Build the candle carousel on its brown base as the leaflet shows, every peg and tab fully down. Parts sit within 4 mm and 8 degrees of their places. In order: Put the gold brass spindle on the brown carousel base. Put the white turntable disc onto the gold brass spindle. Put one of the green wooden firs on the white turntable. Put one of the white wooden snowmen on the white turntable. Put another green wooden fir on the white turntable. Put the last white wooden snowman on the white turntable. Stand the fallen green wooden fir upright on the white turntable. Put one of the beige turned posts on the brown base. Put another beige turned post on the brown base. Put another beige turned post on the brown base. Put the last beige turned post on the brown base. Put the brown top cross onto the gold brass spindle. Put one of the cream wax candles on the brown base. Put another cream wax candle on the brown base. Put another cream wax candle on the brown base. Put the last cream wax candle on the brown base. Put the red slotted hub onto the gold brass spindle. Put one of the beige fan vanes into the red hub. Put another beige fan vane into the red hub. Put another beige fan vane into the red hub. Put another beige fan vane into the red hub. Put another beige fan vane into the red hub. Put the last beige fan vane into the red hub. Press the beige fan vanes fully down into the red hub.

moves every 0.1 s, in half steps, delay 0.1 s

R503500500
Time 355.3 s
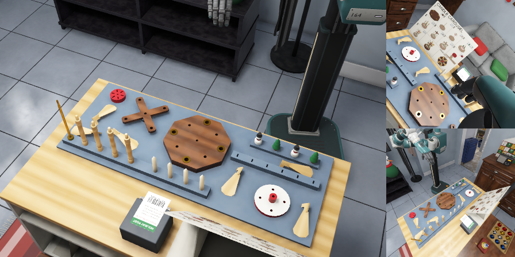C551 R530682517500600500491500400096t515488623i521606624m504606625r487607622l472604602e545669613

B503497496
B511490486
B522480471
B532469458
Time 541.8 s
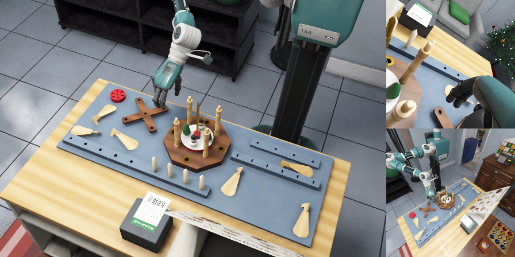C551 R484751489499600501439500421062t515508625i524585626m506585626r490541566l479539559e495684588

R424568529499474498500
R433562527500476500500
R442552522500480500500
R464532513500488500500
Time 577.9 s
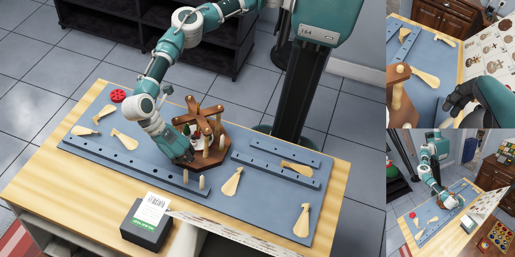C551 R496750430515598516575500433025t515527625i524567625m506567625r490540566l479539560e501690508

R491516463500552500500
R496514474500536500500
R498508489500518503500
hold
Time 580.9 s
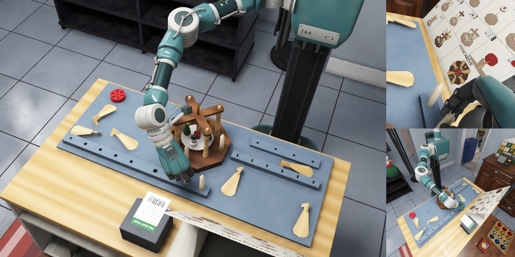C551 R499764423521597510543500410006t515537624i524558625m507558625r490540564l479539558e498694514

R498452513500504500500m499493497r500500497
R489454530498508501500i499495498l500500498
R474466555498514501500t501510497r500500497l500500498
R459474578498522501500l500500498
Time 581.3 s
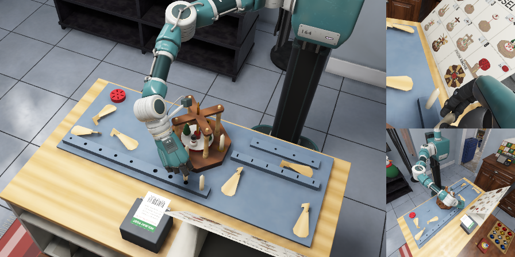C551 R498756426521597509540500409006t516537624i524557625m506558625r491540561l479539555e495690519

R450478594498528501500t501511496r500501497l500501498e467476611
R449478600498530501500l500501498e474478616
R449478600497528503500t501513496i499494498m500493497r499501498e486486611
R451480599498528501500t501514496m500492497r499501499l500501499e494492609
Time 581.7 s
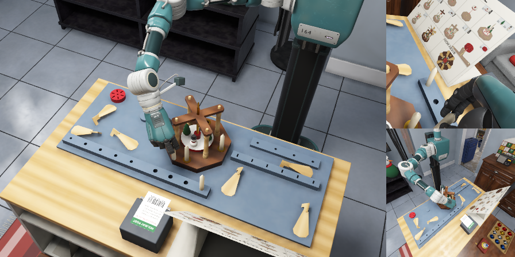C551 R487751444521598504523499403006t516537624i524557625m506558625r491541558l479540552e488685542

R456482602498532501500l500501499e503492612
R468488606498536501500i498494498m499491496r500502499e510500621
R501500595498536504500t501513495l500501499
R547518568498536504500
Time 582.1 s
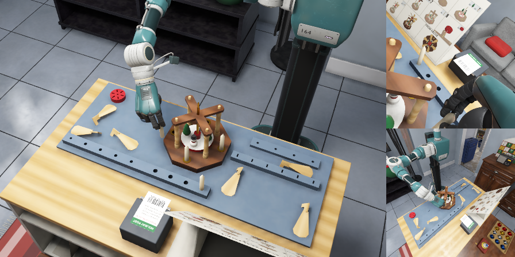C551 R478748465520598497500497400005t516537625i524557625m507558626r490542557l478541551e488684567

R569530536498528504500
R559538515498518501500
R534532505500510500500
R514518504
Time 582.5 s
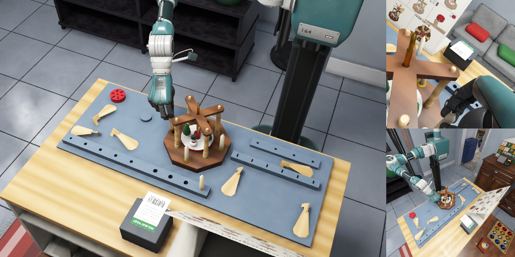C551 R488753474517598492480495402005t516537624i523557625m506558625r490543556l478542551e492686580

hold
hold
hold
hold
R504496499
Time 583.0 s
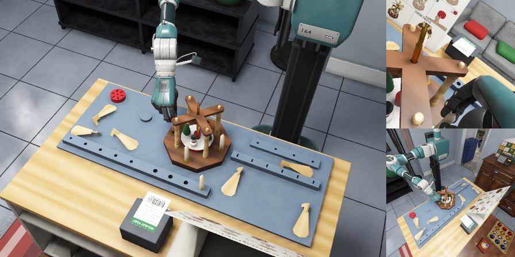C551 R490755475517598492478496402005t516537624i523557625m506558625r490543556l478542551e492686581

R504498499
R503500497t500513496
R502504499
hold
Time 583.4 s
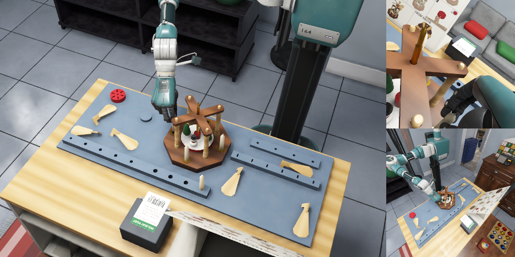C551 R490755474517598492478496402005t516537624i523557625m506558625r490543556l478542551e492686580

R503504500
R503504500
R503504500
R503504500
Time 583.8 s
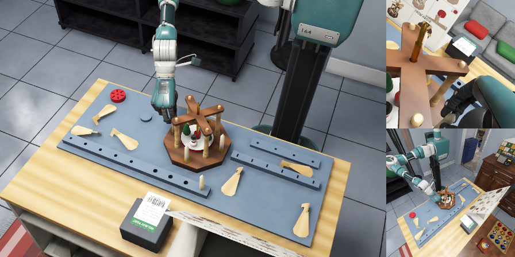C551 R489756474517598492478496402005t515537624i523557625m506558625r490543556l478542551e491686580

R504506502
R504508502500500503500
R506508500
R506508500
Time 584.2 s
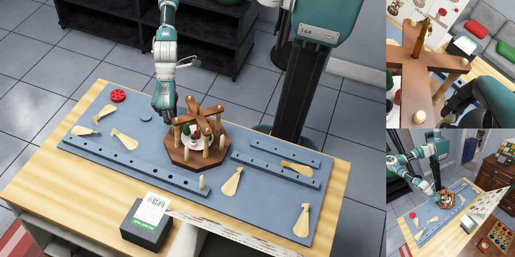C551 R489758474517598492478496402005t515537624i523557625m506558625r490543556l478542551e491686579

R504510502
R503510503
R503510500
R503508500
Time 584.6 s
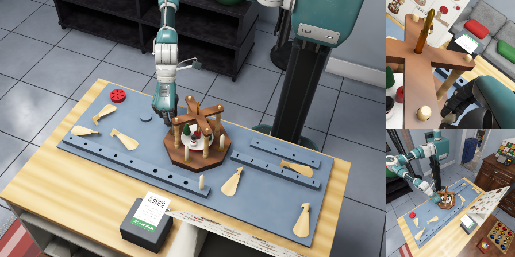C551 R490760474516598492478496402005t515537624i523557625m506558625r490543556l478542551e491687579

R503508500
R504508502498500501500t499513496
R504508502
R503498500
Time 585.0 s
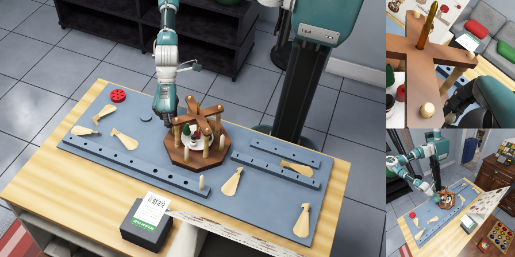C551 R490762474516598491478495403005t515537624i523557625m506557625r490543556l478542551e491687578

R503498500
hold
hold
hold
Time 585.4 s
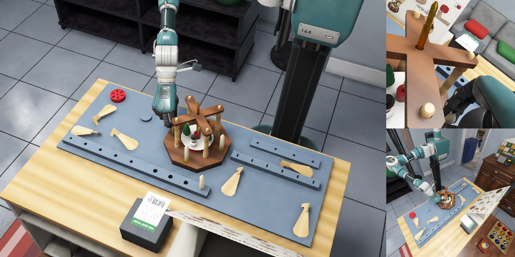C551 R490762474516598492478495403005t515537625i523557625m506558625r490543556l478542551e491687578

hold
Rt500512496i499495498
Rt500505498i500498499m500496498
Rt500499500i500501500m500501500
Rt500499500i500501500
Rt500499500i500502500m500502500
Rt500498500i500502500m500502500
Rt500496500i500504500m500504500
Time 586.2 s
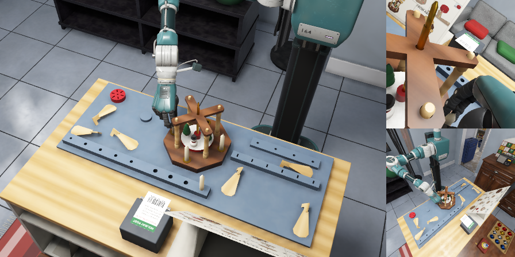C551 R490762474516598492478495403009t515535625i524559625m506559626r490543556l478542551e491687578

Rt500491500i500508500m500508500r500500503l500498504
Rt500493500i500506500m500506500r500499504l500499503
Rr500498507l501498506
Rl500499503
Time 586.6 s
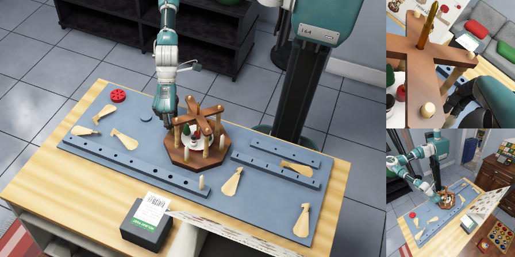C551 R490762474516598492478495403023t515528625i524566625m506566625r490542558l478541553e491687578

Rr500500503l500500503
R503498503r500500502l500500502
R498482504r500500502
R492462507
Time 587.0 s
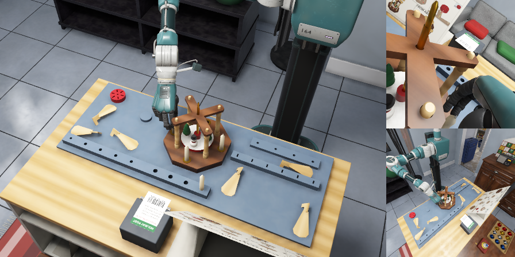C551 R490762474516598492478495403025t515526625i524566625m506567626r490541563l478540557e491687578

R484452500500504500500r500500502l501500501
R477454489500508500500r500499501
R458466465502518499500
R440478441502528499500l500499501
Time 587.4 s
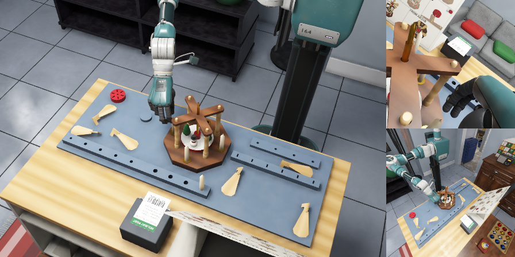C551 R486754474516598491476495403025t515526625i524566625m506567626r490541566l479540559e492686580

R431488422502536499500
R432490416500540500500
R456490411499548498500e491486407
R492492403497556500500
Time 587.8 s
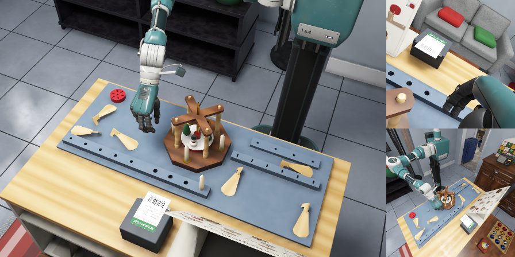C551 R472751459516598489454497411025t515526625i524566625m506567626r490540566l479539560e488685565

R538496410497556500500
R577504427497550500500
R599506443496544501500
R607506449496542501500e514500413
